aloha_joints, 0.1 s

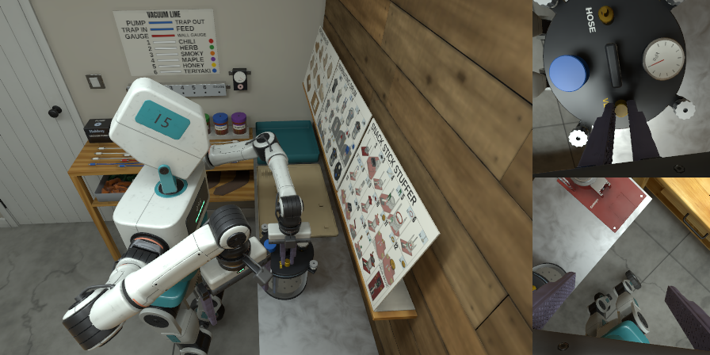R joints 162 50 -126 88 -49 115 -101, 359 -338 1295, 0 0 -100, -72 -70 0, 128. L joints 110 2 -97 76 -69 89 -6, 450 -51 1063, 0 0 -100, 98 19 0, 18. Torso joints 394. Base. Camera 481 -702 1997, -11 75 -66, 99 15 -1
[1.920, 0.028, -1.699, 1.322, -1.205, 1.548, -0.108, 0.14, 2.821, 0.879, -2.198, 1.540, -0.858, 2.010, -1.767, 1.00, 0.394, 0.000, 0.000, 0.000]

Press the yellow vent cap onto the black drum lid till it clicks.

[1.920, 0.028, -1.699, 1.323, -1.205, 1.547, -0.108, 0.26, 2.821, 0.879, -2.198, 1.540, -0.858, 2.010, -1.766, 1.00, 0.394, 0.000, 0.000, 0.000]
